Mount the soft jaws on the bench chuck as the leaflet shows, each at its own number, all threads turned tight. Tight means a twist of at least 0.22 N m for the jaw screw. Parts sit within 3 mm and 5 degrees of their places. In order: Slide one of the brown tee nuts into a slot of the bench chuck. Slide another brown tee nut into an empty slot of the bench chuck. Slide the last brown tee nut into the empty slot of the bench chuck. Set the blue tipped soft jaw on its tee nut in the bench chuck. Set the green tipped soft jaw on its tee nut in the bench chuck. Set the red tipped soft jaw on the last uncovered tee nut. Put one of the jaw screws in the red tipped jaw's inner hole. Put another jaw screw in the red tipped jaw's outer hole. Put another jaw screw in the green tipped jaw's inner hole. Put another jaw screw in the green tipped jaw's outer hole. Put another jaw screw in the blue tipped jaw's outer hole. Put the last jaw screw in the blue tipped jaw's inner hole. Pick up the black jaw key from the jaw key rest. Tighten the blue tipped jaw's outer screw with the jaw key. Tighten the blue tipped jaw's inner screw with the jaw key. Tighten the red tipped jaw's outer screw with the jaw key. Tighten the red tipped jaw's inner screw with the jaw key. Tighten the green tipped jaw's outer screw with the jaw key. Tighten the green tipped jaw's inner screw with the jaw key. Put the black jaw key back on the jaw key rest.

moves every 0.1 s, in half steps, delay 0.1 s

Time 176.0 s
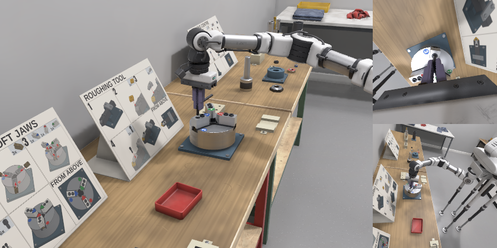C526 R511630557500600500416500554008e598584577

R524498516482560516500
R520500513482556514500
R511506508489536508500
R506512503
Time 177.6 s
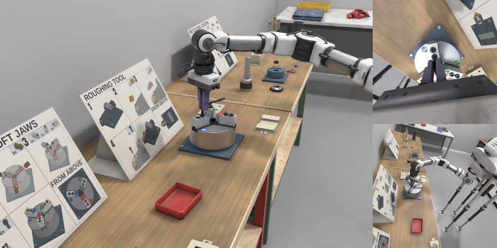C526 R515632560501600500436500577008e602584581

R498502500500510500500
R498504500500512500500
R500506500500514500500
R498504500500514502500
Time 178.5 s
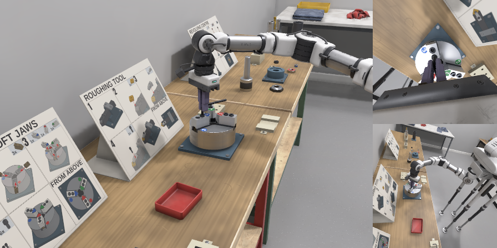C526 R515633560500600500444500583008e602585581

hold
hold
hold
hold
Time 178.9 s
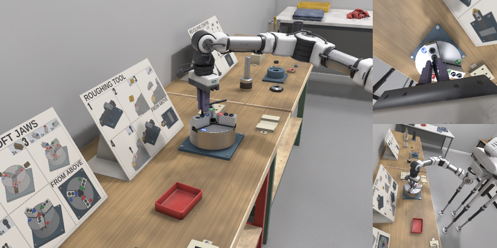C526 R515633560501600500445501583021e602585581

hold
R491496493
R474494482
R459492478500500500492
R450490483
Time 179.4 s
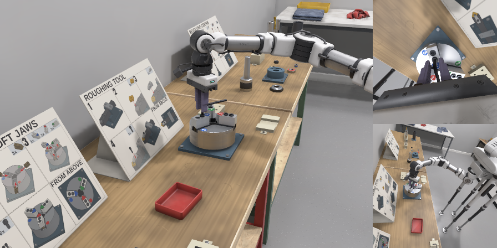C526 R512632558500600500445501583021e599584579

R458492510500496502479
R479496549502490502500
R516500571502486500500
R557500567500484500500
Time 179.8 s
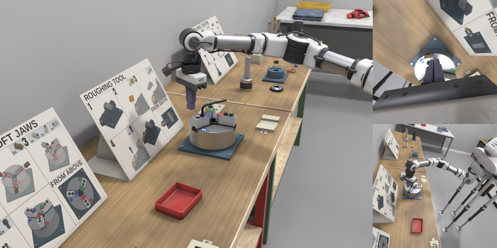C526 R504631561500600500442500581000e593584573

R582500532500484500500e576506563
R591498489500482500500e579508558
R571500446500482500500
R537500414500482500500
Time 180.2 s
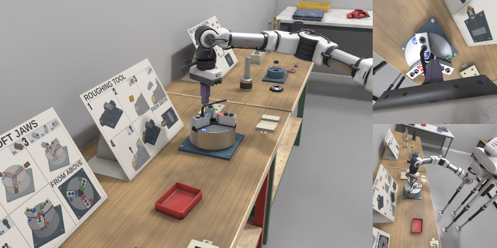C526 R519631568500600500432500574000e607585585

R491502408500482498500
R444502423498482498500
R417502462498482500500
R410500509500482500500
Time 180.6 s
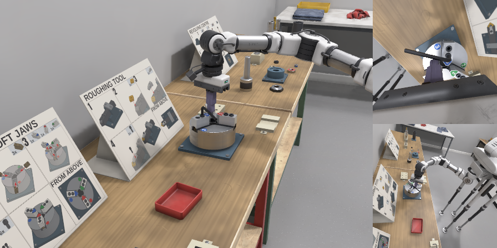C526 R519631551500600500423500564000e603584581

R430500552500482500500
R463500586500482502500
R509502592500482502500
R554500576502482502500
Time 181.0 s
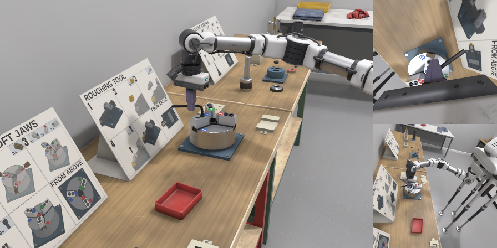C526 R504631559500600500415501553000e593585573

R581500538502482500500
R592500491500482500500
R573500446500482500500
R537500414500482498500
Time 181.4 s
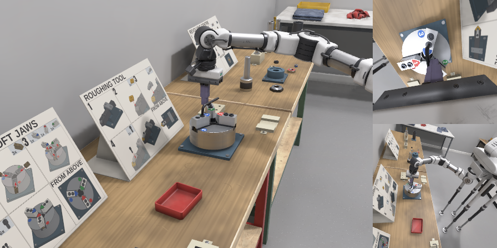C526 R519631568500600500409500541000e607585585

R491500408500482498500
R446502424498482498500
R418502464498482500500
R408502509500482500500
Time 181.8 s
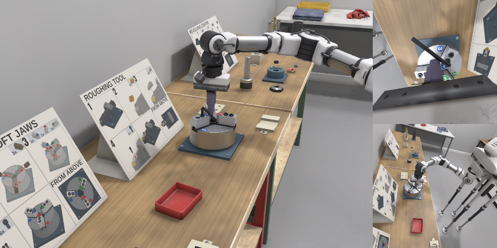C526 R519631551500600500404500528000e603584581

R428500552500482500500
R463500586500482502500
R509500594502484502500
R553500578502484502500
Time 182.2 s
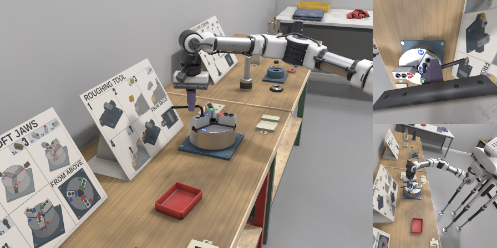C526 R504632559501600499401501515000e593585573

R581500538500482500500
R592500491500482500500e580512560
R573500446500482500500e549508535
R537502414500482500500
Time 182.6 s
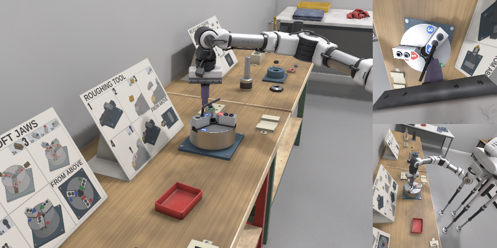C526 R519632568500600500400500502000e607586585

R491502408500482498500
R446500424500482498500
R419500462498482500500
R408502509498482500500
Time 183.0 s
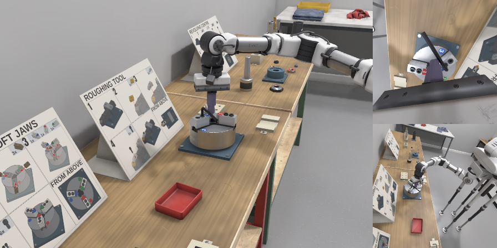C526 R519632551500600500401500488000e603586582

R426502552500482500500
R462502583500482500500
R509500592502482502500
R555500579502482502500
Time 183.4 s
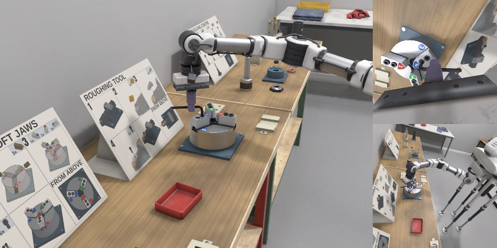C526 R504632559501600499403501475000e592586573

R583500540500482502500
R592500493500484500500
R572500448500482500500
R539500415500482498500
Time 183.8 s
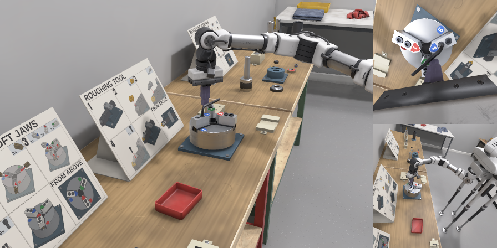C526 R519632568499600500407499462000e607586585

R493502408500482498500
R447502422500482498500
R417502462498486500500
R408500507
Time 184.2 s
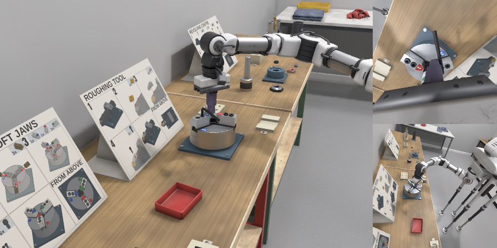C526 R519632551500600500413500450000e603586582

R426500548500500500500
R457500571
R487500575
R509500562
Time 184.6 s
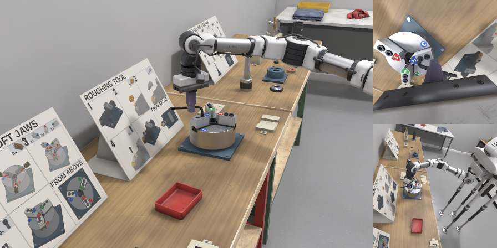C526 R504632558501600500415500448000e592586572

R512496532
R502486498
R504478474500500500526
R519476468
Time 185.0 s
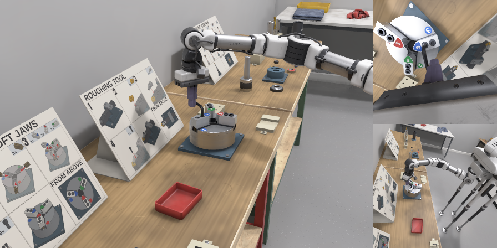C526 R505631565500600500415500448000e594585574

R536480477
R544488488
R535498497e527506524
R516502498
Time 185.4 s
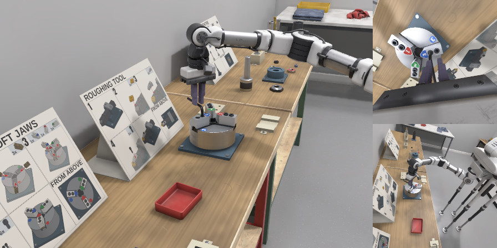C526 R512627560500600500415500448022e599583578

hold
hold
R500498500
hold
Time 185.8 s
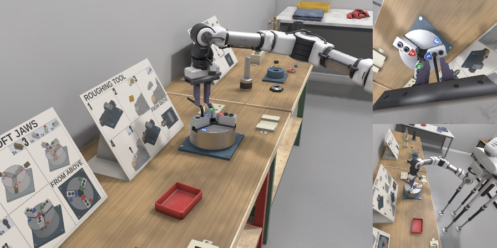C526 R514627560500600500415500448026e600584580

hold
hold
R500520502498508500497
R500538502496514497494
R500536502496510497500
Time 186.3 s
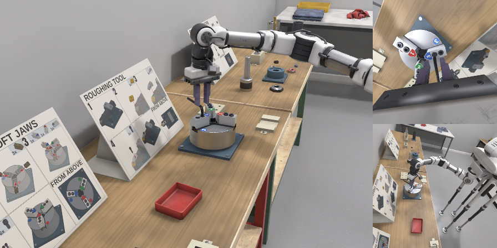C526 R514629560500600499413500450026e601585580

R498522500
R500510500
R500504500500500500480
R500502500
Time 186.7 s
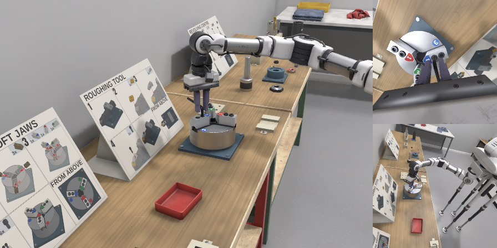C526 R514634560501600498411500454020e600588580

hold
hold
R500502500500506500500
R502502500504538501500
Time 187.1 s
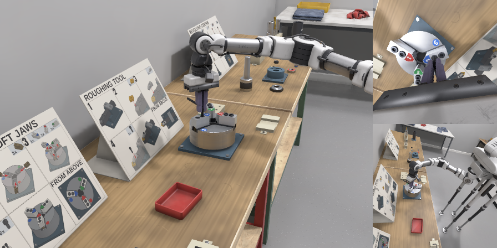C526 R514634561501600497411500454008e600588580

R502502498506574501500
R504502499504592501500
R502502498500596500500
R502504498498596500500
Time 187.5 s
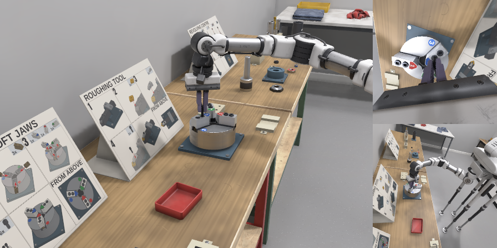C526 R514634560500600500400500498008e601586581

R502504498498588500500
R500504500500556500500
R500504500500524502500
hold
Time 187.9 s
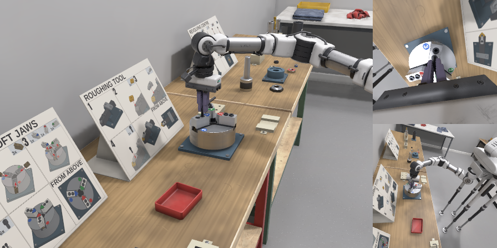C526 R515634560501600500415501552008e602585581

hold
R498504500500488500500
R498502500500478500500
R498500500500482502500
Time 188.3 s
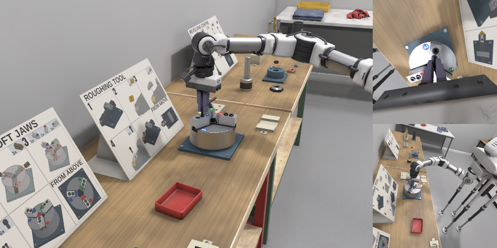C526 R515634560500600500414500552008e602585581

R498496500
R498488500
R498480500500498500500
R500478500
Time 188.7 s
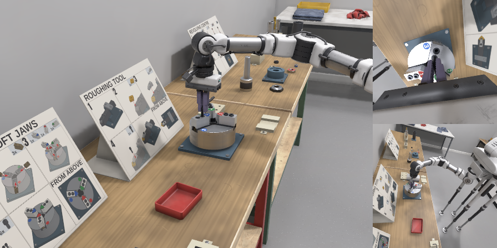C526 R515634560500600500411500545008e602585581

R500486502
R500492502
hold
hold
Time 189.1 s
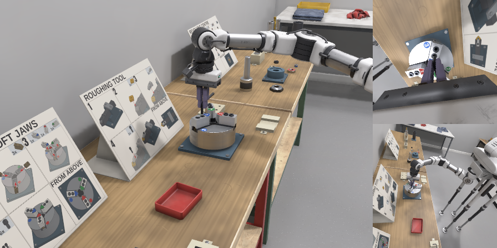C526 R514630560500600500410500544008e602583580

hold
R532496501497520493500
R564492501496544487500
R591488503497562481500e550476530
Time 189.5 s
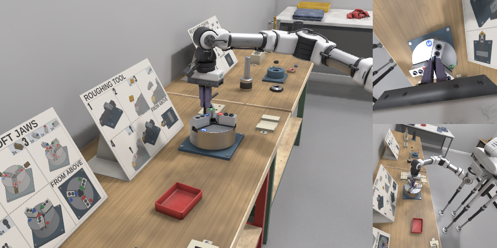C526 R519630560503600499415503553008e603583581

R601488502497570477500e557466528
R583496502499554480500e551478524
R554504502498532488500e534494517
R526506502499514494500
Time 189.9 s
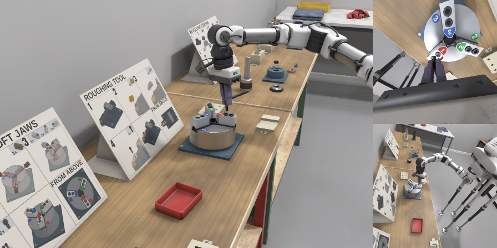C526 R537628561514599494445513583008e614578587

R510502499
hold
hold
R502506500
